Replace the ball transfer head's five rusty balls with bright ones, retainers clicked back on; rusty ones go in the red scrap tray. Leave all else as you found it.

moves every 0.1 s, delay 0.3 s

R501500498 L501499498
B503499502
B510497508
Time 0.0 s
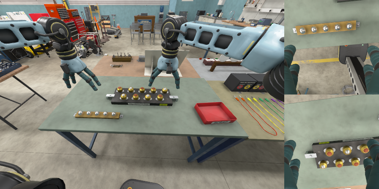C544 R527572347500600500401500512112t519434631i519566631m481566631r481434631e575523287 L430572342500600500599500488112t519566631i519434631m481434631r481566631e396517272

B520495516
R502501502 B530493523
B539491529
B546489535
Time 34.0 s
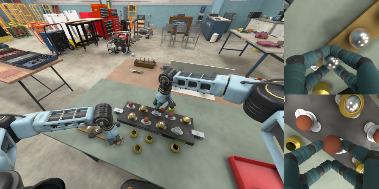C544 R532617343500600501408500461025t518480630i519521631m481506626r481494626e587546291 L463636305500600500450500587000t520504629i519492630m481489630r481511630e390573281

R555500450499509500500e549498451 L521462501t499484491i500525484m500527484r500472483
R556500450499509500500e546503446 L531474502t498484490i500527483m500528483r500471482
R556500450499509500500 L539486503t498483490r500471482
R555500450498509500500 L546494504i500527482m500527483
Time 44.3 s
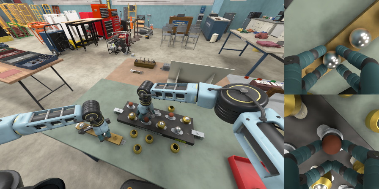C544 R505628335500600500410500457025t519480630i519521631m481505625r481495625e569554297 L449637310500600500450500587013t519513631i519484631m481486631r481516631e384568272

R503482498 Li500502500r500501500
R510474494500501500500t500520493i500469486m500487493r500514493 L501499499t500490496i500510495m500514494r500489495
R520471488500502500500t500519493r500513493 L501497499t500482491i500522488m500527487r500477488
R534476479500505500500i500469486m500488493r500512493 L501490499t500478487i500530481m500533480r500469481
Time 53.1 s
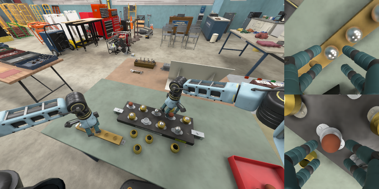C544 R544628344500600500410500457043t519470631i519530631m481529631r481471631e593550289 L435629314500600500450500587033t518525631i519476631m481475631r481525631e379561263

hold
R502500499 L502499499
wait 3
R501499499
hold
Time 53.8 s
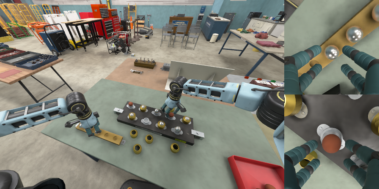C544 R545628344500600500410500457043t519470631i519530631m481529631r481471631e593550289 L435629314500600500450500587033t518525631i519476631m481475631r481525631e379561263

hold
R501500499t500511500i500488500m500488500r500512500 L501507499t500495500i500505500m500506500r500495500
R501501499 L501514499
Rt500506500i500495500m500495500r500505500 L501518499t500495500i500505500m500506500r500495500
R501501499t500505498i500490496m500491497r500509497 L501517499t500495500i500505500m500506500r500495500
Rt500513495i500477490m500480491r500519491 L501513500t500495500i500505500m500506500r500495500
Rt500520491i500466483m500470484r500529484 L501509499t500495500i500505500m500506500r500495500
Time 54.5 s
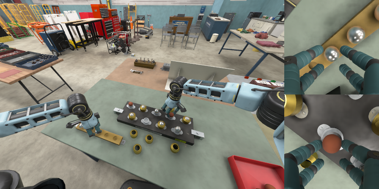C544 R545628344500600500410500457028t519478631i519523632m481520631r481480631e593550289 L435632314500600500450500587025t518520631i519479631m481480631r481521631e379562264

Ri500468484m500478488r500522488 Lt500495500i500505500m500506500r500495500
Rt500521491i500466483m500484491r500516492 Lt500495500i500505500m500506500r500495500
R501498498t500521492 Lt501500500i500505500m500501500r500495500
R501496498i500465483 Lt500499500i500501500m500502499r500499500
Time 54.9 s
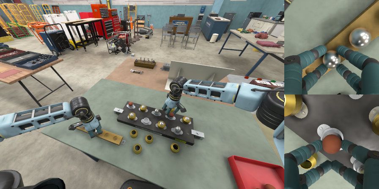C544 R545628344500600500410500457025t519480630i519521631m481505625r481494625e593550289 L435636314500600500450500587013t518514631i519485631m481486631r481515631e380563265

R501489498 Lt500491496i500512494m500514493r500488494
R502482498t500520492i500466484m500485492 Lt500483492i500523487m500526486r500476487
R507474494500501500500 L500499499t500479489i500531481m500532480r500469481
R514470487500503500500i500468485m500486493r500514493 L500496499
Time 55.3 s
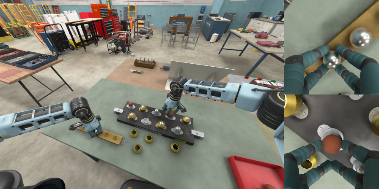C544 R545628344500600500410500457025t519480630i519521631m481505625r481495626e593550289 L435637314500600500450500587009t519513631i519488632m481488632r481513632e380563265

R527476477500505500500 L500489499
R538485468500508500500t500519493i500469485r500513493 L501480499
R548494460499509500500i500469486m500487493r500512493 L504468499
R554497455499511501500t500518493i500470486m500488493 L507459500
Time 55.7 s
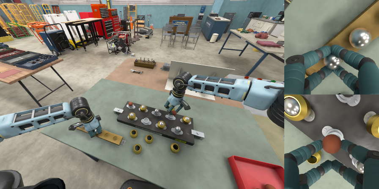C544 R548619342500600501409501458025t519480630i519521631m481506626r481495626e597546287 L435636314500600500450500587000t521505628i519492629m481495629r481509630e380563264

R556499453499511500500t500518494i500471487r500511494 L514457501
R557500452499512500500 L521462503
R556500452499512500500t500517494m500489494 L531474505e513504530
R557501452499512500500i500472488r500510495 L539486507
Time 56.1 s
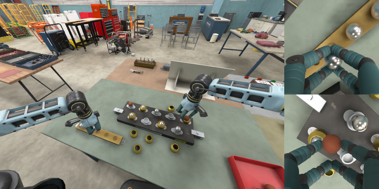C544 R564617330500600501405500468025t519480630i519521631m481506626r481495626e611544275 L436626315500600500450500587000t521505628i519493629m481496629r481509630e379561264

R556500453499511500500m500490495 L546494509
R557501452499511500500t500516494i500473488r500509495 L551498510
R556500452499511499500 L554499510
R556500452499512499500i500474489m500491495 L555500510
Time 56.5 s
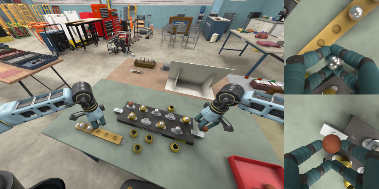C544 R583617315499600501402500482025t519480630i519521631m481506626r481495626e625547254 L447617317500600500450500587000t521505628i519493629m481496629r481509630e383562272

R556500452499512499500r500508495 L554499509
R556500452499512500500e492529436 L554499510
R556500452499512499500t500515495r500508496e487530442 L553499510e546505533
R556500452499512499500e483528448 L554499510
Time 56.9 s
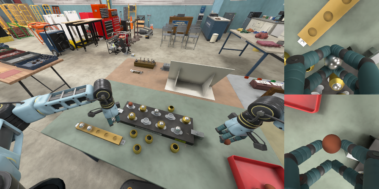C544 R602617299499600501400500495025t519480630i519521631m481506626r481494626e630556230 L465617321499600500450500587000t521505628i519493629m481496629r481509630e393567288

R555503453499511499500t500516494i500473488r500509495e481523455 L553499510
R553507454499511500500e481518462 L553499510
R546515459499510500500e483513469 L549500509
R538522466499508499500e487508478 L545501508
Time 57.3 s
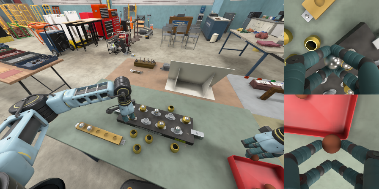C544 R621617284500600501400499508025t519480630i519521631m481506626r481494626e626566209 L483617325499600500450500587000t521505628i519493629m481496629r481509630e409570300

R525530477499506499500e492505487 L537506507
R514534486e496502494 L528513506
R506535493e499501499 L517520504
R502532496e501500502 L509524502
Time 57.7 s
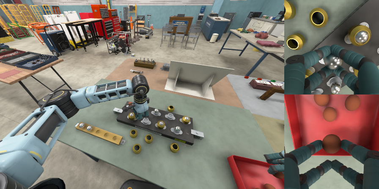C543 R637623272499600501402499519025t519480630i519521631m481506626r481494626e620571197 L500617329499600500450500587000t521505628i519493629m481496629r481509630e425570308

R500526498e502500504 L503523500
R499518499e501501502 L500518500
R498510499 L499511499
hold
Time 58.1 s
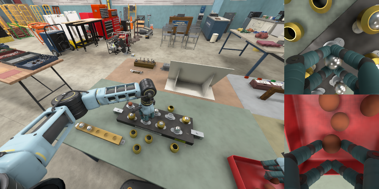C544 R639635270499600500402499521025t519480630i519521631m481506626r481494626e619572196 L506624331499600500450500587000t521505628i519493629m481496629r481509630e433572309

hold
hold
hold
hold
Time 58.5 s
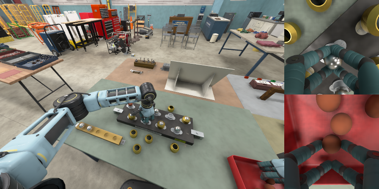C543 R639638270500600500402500521025t519480630i519521631m481506626r481494626e620572196 L507628331500600500450500587000t521505628i519493629m481496629r481509630e433574308

Rt500517494i500472488m500490495r500510495
L498499500
hold
hold
hold
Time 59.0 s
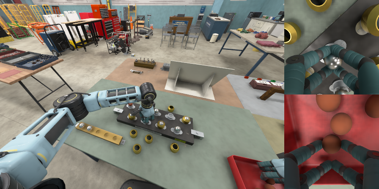C543 R639638270500600500402500521025t519480630i519521631m481506626r481494626e620572196 L507628331500600500450500587000t521505628i519493629m481496629r481509630e433574308

Rt500508498i500486496m500495498r500505498 L499501499t499489494i500523486m500522486r500476486
R499500499t500499500i500499500m500501500r500499500 Lt499504500i500505496m500503497r500494496
R499499499t500498500i500502500m500502500r500498500 Lt499518503i500483501m500480502r500516501
R499498499t500496500i500504500m500504500r500496500 Lt498522503i500475502m500472502r500524501
R499491500t500490500i500510499m500516502r500485502 L498500500t498525503i500472502m500469502r500526502
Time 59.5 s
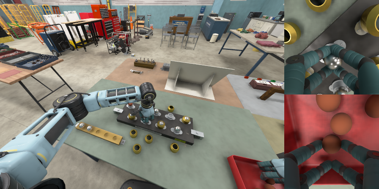C543 R639638270500600500402500521026t519479630i519521631m481506627r481494626e620572197 L506628331500600500450500587000t521505628i519492629m481496629r481509630e433574308

R499481499t500487501i500513500m500521504r500479504 L498498499t498516501i500484501m500482501r500516501
R498468499t500493501i500508500m500520504r500481504 L498491499t499507500i500494500m500494500r500505500
R496459500t500498500i500503500m500513502r500487502e500499500 L499483498
R489457503500498500500m500507501r500492501e501499501 L498476498i500501500
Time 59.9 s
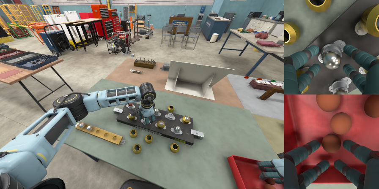C544 R639637270500600500402500521040t519472631i519528631m481515628r481485628e619572196 L506629331500600500450500587045t519530631i519469631m481469631r481532631e433575308

R481461507500496500500m500504500e503499505 L495474495m500501500
R468474511499493500500e505498508 L488481490
R457485515499491500500e507497511 L481488483
R445494519500489500500m500501500e509495515 L472496475
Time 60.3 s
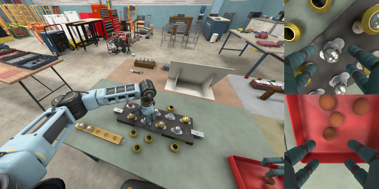C543 R638624270500600501402500520050t519467631i519533631m481531631r481469631e619572196 L506623331500600500450500587051t519533631i519466631m481466631r481534631e433573309

R437498521500488500500e512492521 L466499469
R432499522500486501500e515489528 L465503468
R430499522500486501500 L467509470
R430499522500486501500 L474519477
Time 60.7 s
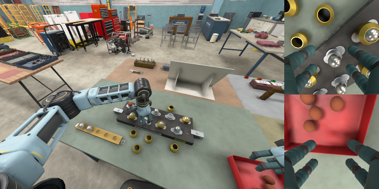C543 R623619276501600500400501509050t519467631i519533631m481533631r481467631e621571198 L500619325500600501450499587051t519533631i519466631m481466631r481534631e427571308

R429499521501486501500 L482526483
R428500520500486501500 L490528490
R428500518500486501500 L495524495
R428500517500486501500 L498515498
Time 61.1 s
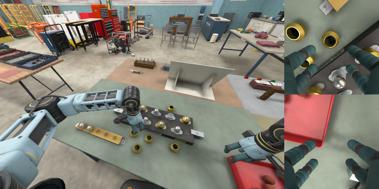C543 R600619283501600500400501493050t519467631i519533631m481533631r481467631e627566210 L490623315500600501450499587051t519533631i519466631m481466631r481534631e415573303

R428500516501486502500e491465579
R428500515501486502500 L499502499
R431500514500486502500
R438503512500487501500
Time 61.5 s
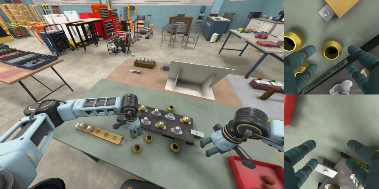C544 R576619289502600500403501477050t519467631i519533631m481533631r481467631e630555233 L488630314500600500450500587051t519533631i519466631m481466631r481534631e413576301

R446508510500489502500
R459517506500492502500
R472525504501495502500
R485527502
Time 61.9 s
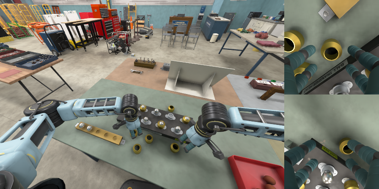C544 R555619294501600500408501462050t519467631i519533631m481533631r481467631e622544259 L488630313500600500450500587051t519533631i519466631m481466631r481534631e413576301

R493524501501499501500
R498516500
R499508499
Re498498502
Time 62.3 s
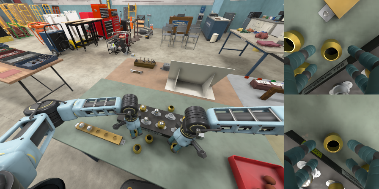C544 R545627295500600500410500457050t519467631i519533631m481533631r481467631e614545272 L488630313500600500450500587051t519533631i519466631m481466631r481534631e413576301

hold
hold
hold
R500509500t500505500i500495500m500495500r500505500 L499509499t500495500i500505500m500505500r500495500
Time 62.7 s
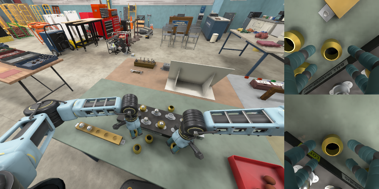C544 R545630295500600500410500457050t519467631i519533631m481533631r481467631e613547273 L488630313500600500450500587051t519533631i519466631m481466631r481534631e413576301

R500517500 L499517499
R499523499t500505500i500495500m500495500r500505500 L499523499t500495500i500505500m500505500r500495500
R499522500t500505500i500495500m500495500r500505500 L499522500t500495500i500505500m500505500r500495500
R499517499t500505500i500495500m500495500r500505500 L499517499t500495500i500505500m500505500r500495500
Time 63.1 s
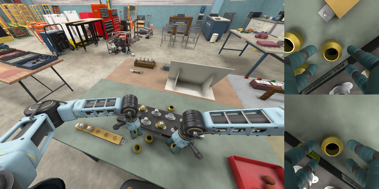C544 R545632295500600500410500457046t519469631i519531631m481531631r481469631e612547274 L488632313500600500450500587047t519531631i519468631m481468631r481532631e413577301

R500511499t500505500i500495500m500495500r500505500 L499511499t500495500i500505500m500506500r500495500
Rt500505500i500495500m500495500r500505500 Lt500495500i500505500m500506500r500495500
Rt500505500i500495500m500495500r500505500 Lt500495500i500505500m500506500r500495500
Rt500499500i500495500m500501500r500505500 Lt500499500i500505500m500501500r500495500
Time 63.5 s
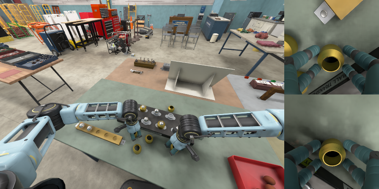C544 R545639295500600500410500457034t519476631i519526631m481525631r481475631e611550276 L488639313500600500450500587035t519525631i519474631m481474631r481526631e413579299

Rt500499500i500499500m500501500r500502500 Lt500501500i500506500r500495500
Rt500509497i500487496m500487496r500512496 Lt500495498i500507498m500509497r500494498
R499499499t500518494i500475490m500474490r500524490 L500499499t500485495i500519493m500522492r500482493
R499492499t500523490i500466483m500466484r500533483 L500492499t500478491i500529485m500532485r500470485
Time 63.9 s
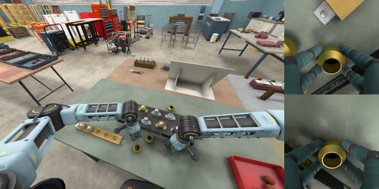C544 R545640295500600500410500457028t519478631i519522632m481524631r481479631e611551276 L488640314500600500450500587028t519522631i519478632m481477632r481522631e413580299

R500482499 L500482499t500478490i500531483m500533483r500468483
R501468502t499519492 L502468501t499480491i500531484r500469484
R503458506i500469484r500530484e505480490 L507458505t499481492m500532484
R506453518e504478490 L517452515
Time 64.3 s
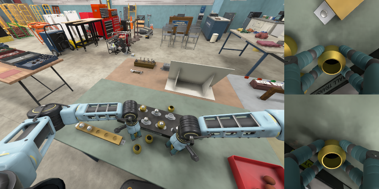C544 R545639295500600500410500457021t520482630i519519631m481519630r481481630e611551276 L488639313500600500450500587021t519518630i519481631m481480631r481520630e413580299

R510455530 L527454524
R514466542 L537466533
R516480547 L542480536
R514499540 L536498531
